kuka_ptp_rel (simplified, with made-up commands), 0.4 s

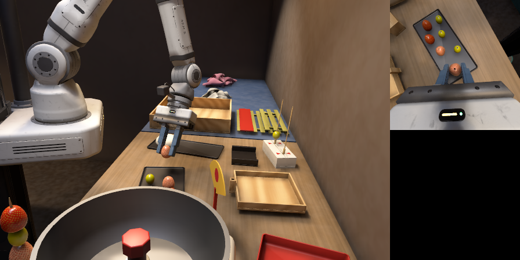R joints 13 33 134 -48 40 -16, 344 -174 74, -34 -42 -84, -75 66 -2, 29. Torso joints 546. Camera 222 -904 411, 25 90 -35, 97 -26 3

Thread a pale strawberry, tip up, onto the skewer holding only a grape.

PTP_REL {A1 -6.51, A2 -4.08, A3 -4.56, A4 0.86, A5 1.95, A6 -12.67}
GRIP(27.6)
